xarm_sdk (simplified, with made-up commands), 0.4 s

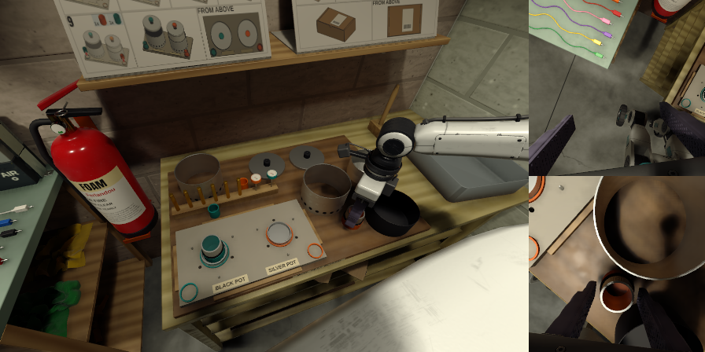R 338 -411 812, 0 0 -100, 47 -88 0, 62. L 350 360 1158, 0 0 -100, 42 -91 0, 128. Base. Head -26 47. Camera 142 -35 1329, 61 -30 -73, -44 -90 0
right.set_servo_cartesian([338.0, -411.2, 811.9, -179.9, 0.0, 28.1])
right.set_gripper_position(414)
left.set_servo_cartesian([349.9, 360.1, 1158.0, 179.8, 0.0, 25.0])
left.set_gripper_position(850)
base.move(0.0, 0.0, 0.0)
head.move(-26.1, 47.0)

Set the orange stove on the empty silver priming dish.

right.set_servo_cartesian([338.1, -411.0, 810.9, -179.9, -0.2, 28.0])
right.set_gripper_position(268)
left.set_servo_cartesian([349.9, 360.1, 1158.0, 179.8, 0.1, 25.0])
